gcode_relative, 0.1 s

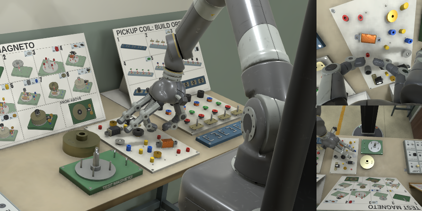R 597 -250 34, 4 11 -99, 34 93 12, 18, tips 0 -22 158, 30 125 157, 0 19 160, -30 124 157. Camera -412 871 778, 62 -68 -40, -70 -71 11

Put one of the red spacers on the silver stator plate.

G91 G1 X0.2 Y-0.4 Z-0.8 A0.0 B0.0 C0.0 S18.0
